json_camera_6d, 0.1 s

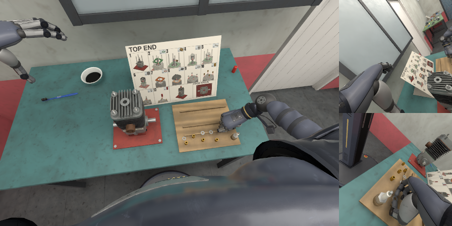R 267 84 773, -3 45 89, -97 21 -15, 5, tips 18 32 107, 18 60 108, 7 43 67, -9 40 60, -21 39 54. L -317 -141 418, 29 14 95, -63 77 8, 96, tips 15 23 117, 21 -116 117, 4 -117 119, -12 -118 115, -28 -114 94. Base. Head -16 63. Camera 733, 0 -45 -89
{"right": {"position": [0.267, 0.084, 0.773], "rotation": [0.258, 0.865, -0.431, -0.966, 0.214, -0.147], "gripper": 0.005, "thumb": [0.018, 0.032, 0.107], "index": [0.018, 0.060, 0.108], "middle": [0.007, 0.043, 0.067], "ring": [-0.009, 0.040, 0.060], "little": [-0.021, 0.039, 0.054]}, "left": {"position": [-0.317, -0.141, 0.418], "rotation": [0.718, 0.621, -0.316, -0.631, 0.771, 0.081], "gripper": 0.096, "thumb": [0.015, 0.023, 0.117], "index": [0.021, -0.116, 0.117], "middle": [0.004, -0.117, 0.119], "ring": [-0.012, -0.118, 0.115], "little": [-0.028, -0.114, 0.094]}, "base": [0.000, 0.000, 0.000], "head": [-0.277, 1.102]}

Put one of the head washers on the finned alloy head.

{"right": {"position": [0.267, 0.084, 0.773], "rotation": [0.257, 0.865, -0.431, -0.966, 0.214, -0.148], "gripper": 0.000, "thumb": [0.018, 0.035, 0.105], "index": [0.019, 0.054, 0.105], "middle": [0.007, 0.043, 0.065], "ring": [-0.010, 0.040, 0.058], "little": [-0.021, 0.040, 0.052]}, "left": {"position": [-0.317, -0.141, 0.418], "rotation": [0.718, 0.621, -0.316, -0.631, 0.771, 0.081], "gripper": 0.096, "thumb": [0.016, 0.023, 0.117], "index": [0.021, -0.116, 0.117], "middle": [0.004, -0.117, 0.119], "ring": [-0.012, -0.118, 0.115], "little": [-0.029, -0.115, 0.095]}, "base": [0.000, 0.000, 0.000], "head": [-0.278, 1.102]}
